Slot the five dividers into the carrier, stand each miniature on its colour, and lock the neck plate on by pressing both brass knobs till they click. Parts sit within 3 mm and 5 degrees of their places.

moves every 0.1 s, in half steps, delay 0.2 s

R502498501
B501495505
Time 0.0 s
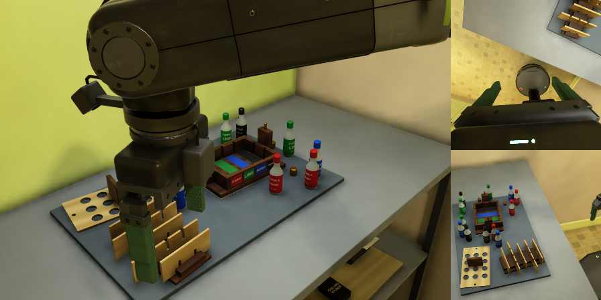C529 R484580342500600500534500594110e569492321

B505484519
B509469536
B513456550
R502500505 B516449557
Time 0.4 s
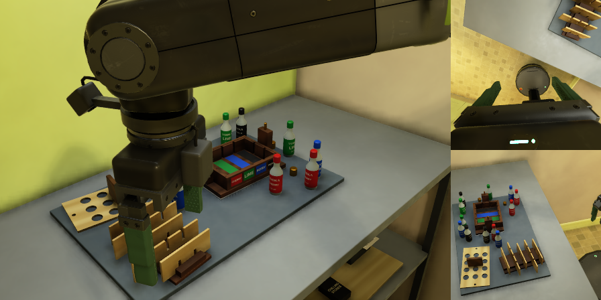C529 R483580341500600500531500595110e569492323

B516448558
B514454552
B511465540
B506481524
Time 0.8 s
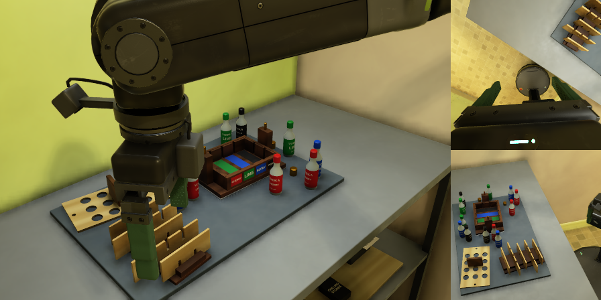C529 R480580344500600500513500599110e568492342

hold
hold
hold
hold
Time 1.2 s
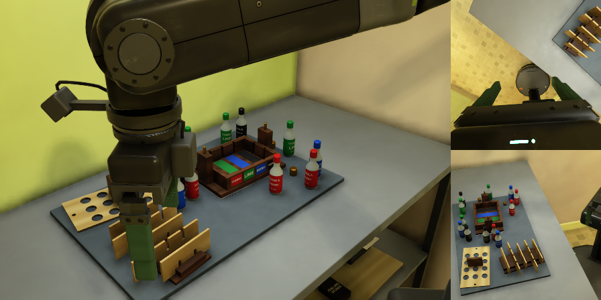C529 R480580343500600500508500600110e567492345

hold
hold
hold
R499510515500498500460
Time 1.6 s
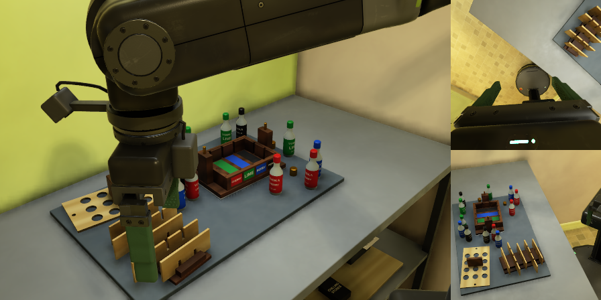C529 R480580343500600500509500600110e567492345

R497526532500496500460
R492542553500486500460
R490554570500476500500
R487562579500468500500
R488566582500464500460
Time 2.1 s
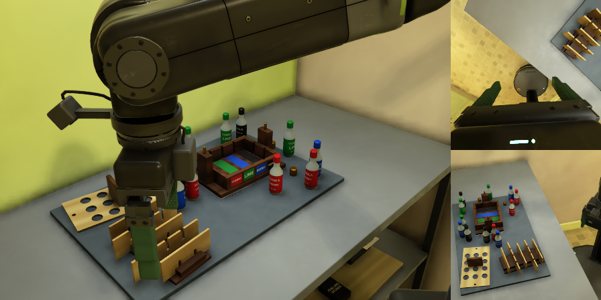C529 R478587351500600500501500600099e563493347

R488566582502464501460
R488564582502466501473
R489564580502464501500
R487564579499464502500
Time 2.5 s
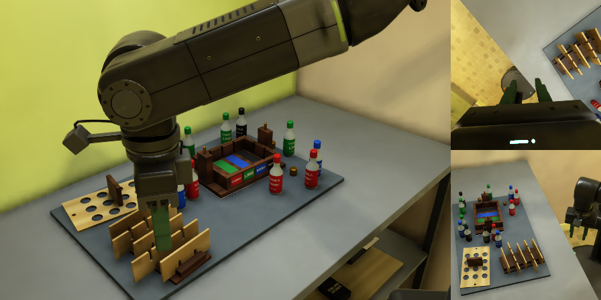C529 R475601369500600500475500597022e552497352

R487564579500464500500
R488564582502464501500
R489564580502464501500
R489562580502464501500
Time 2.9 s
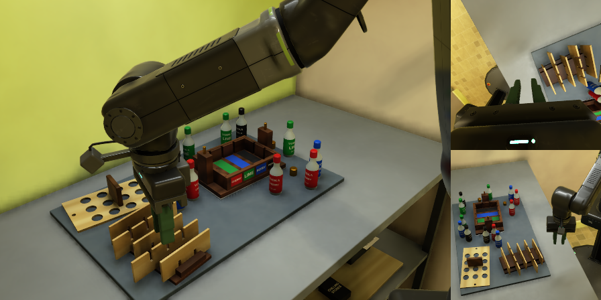C529 R473613384501600499453501588022e543501358

R487562579502466501500
R489560576499470502500
R492550562500482500500
R493536546502492501500
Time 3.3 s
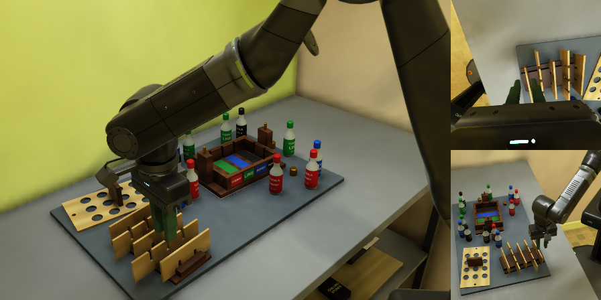C529 R469629404500600500430500571022e529511370

R496518525
R500506509
hold
hold
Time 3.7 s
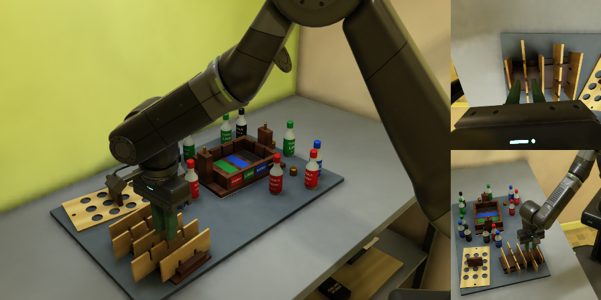C529 R468636413500600500425500566022e525515375

hold
hold
hold
R504498497
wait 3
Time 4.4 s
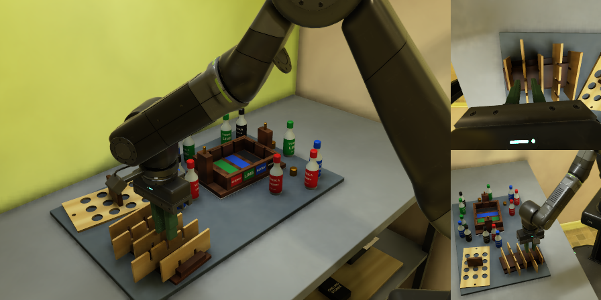C529 R468636413500600500425500567022e525515375

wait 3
R500510496
R501522494
R500530496
R501532498
R501522498
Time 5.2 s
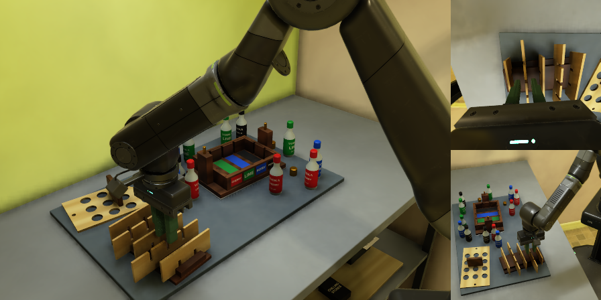C529 R468640412500600500425500567022e523517375

R503510499
hold
hold
R501498498500500500478
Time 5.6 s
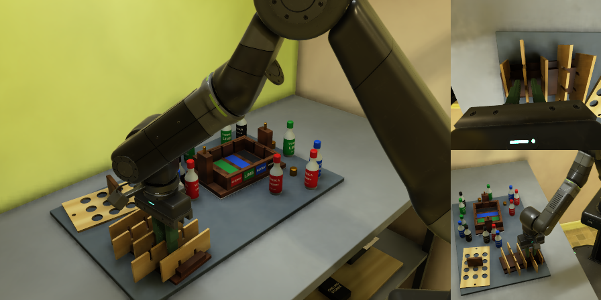C529 R468644412500600500425500567022e522519376

hold
hold
hold
hold
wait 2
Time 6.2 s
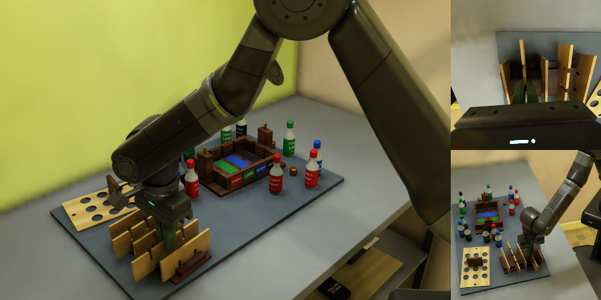C529 R468644412500600500425500567004e521519376

hold
R501478498
R503456499
R504428505500502500500
R507412513
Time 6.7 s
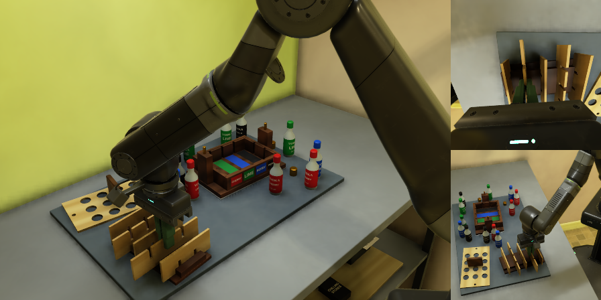C529 R468641412500600500425500567004e522518375

R514412530500502500500
R519428549500504500500
R528452571500504500500
R534470589500504500500
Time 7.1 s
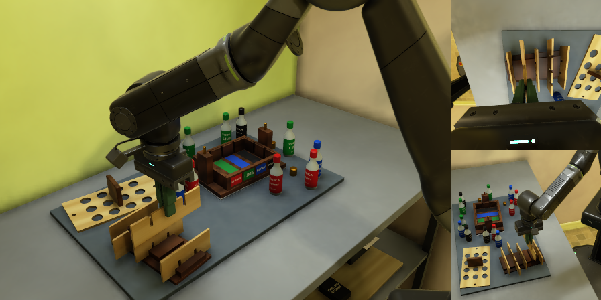C529 R471622419500600500427500568004e533510375

R537478597500504500500
R537480597500504500500
R537480597502504501500
R539480598503506499500
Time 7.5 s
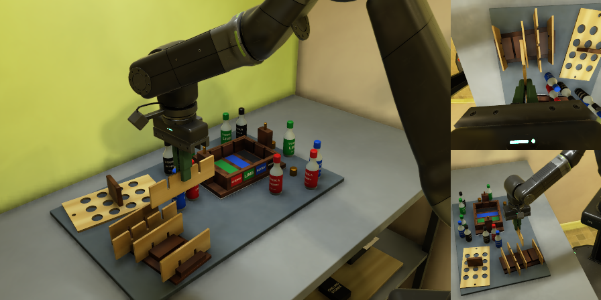C529 R478617439500600499429501570004e536511385

R539480598
R537480597500504500500
R538480595500504500500
R538480595502504501500
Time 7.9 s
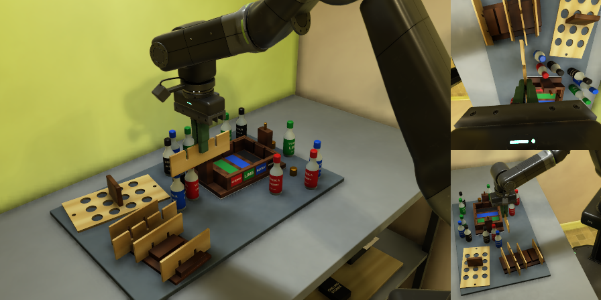C529 R485613458500600500431500572004e538513392

R537480597502504501500
R537480597500506500500
R537482592
R534488586502504501500
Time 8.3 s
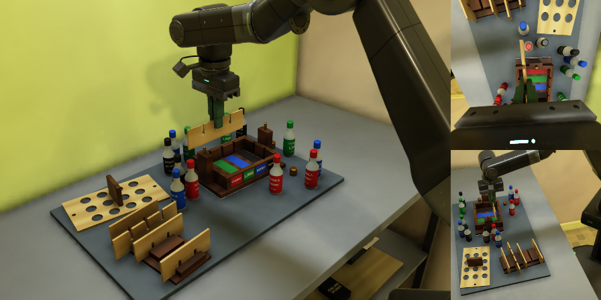C529 R494609482500600499434500575004e540521407

R528510571503504499500
R522540552501504498500
R514572533
R508588518502502501500
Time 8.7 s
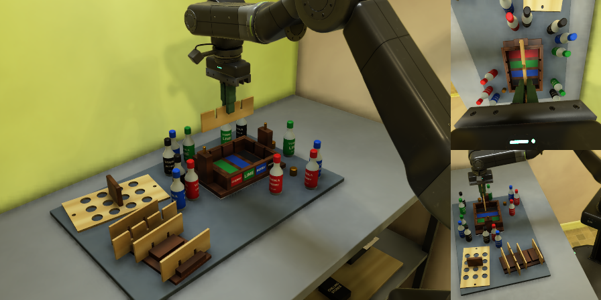C529 R500612498501600499436501577004e540530418

R506580506502502501500
R503558499
R501532498
R501512498
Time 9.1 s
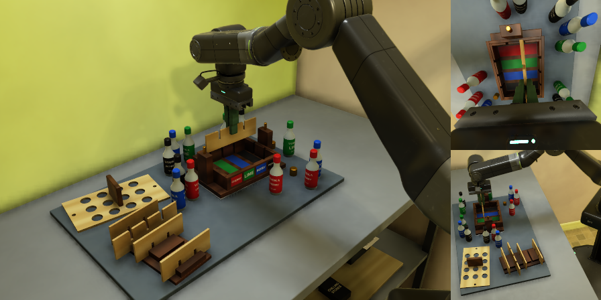C529 R501627501500600500437500578004e539535422

R502500496
R502498496
hold
hold
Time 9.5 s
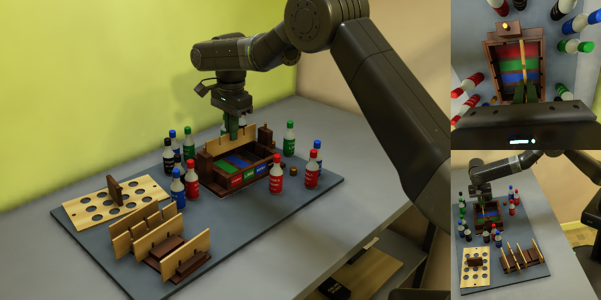C529 R501630501500600500437500578004e538537423

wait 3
R501508498
R501518498
R501516498
R501508498
hold
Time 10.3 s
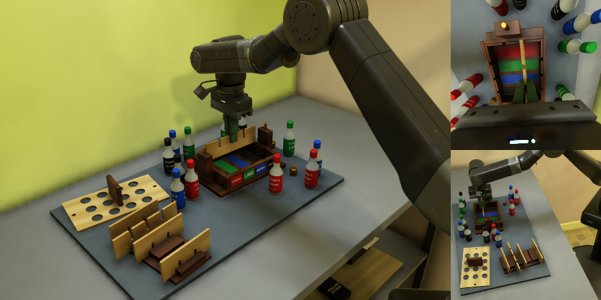C529 R501633501500600500437500578004e538538423

hold
hold
R504512497
R504526497
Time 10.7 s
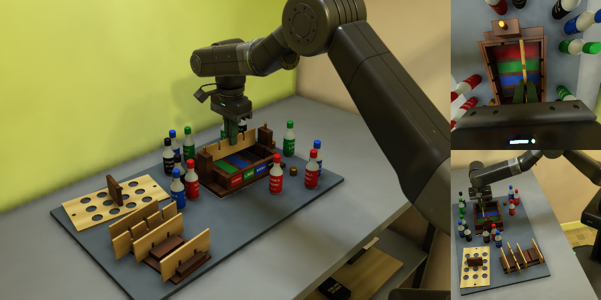C529 R501634501500600500437500578004e538538423

R501534498
R501532498
R501520498
R502508496500500500518
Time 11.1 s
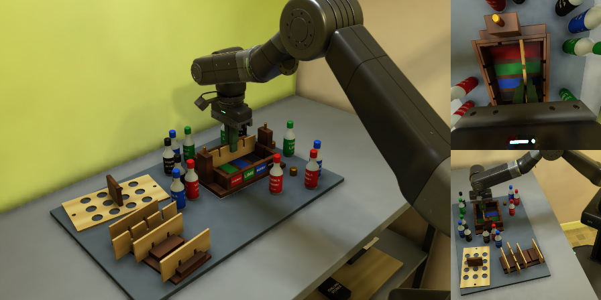C529 R501641501500600500437500578004e536541425

hold
R501500498
hold
hold
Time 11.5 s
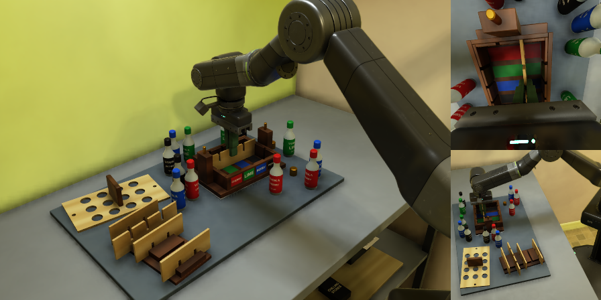C529 R501642501500600500437500578004e536542425

hold
hold
hold
R504478497
R500456496
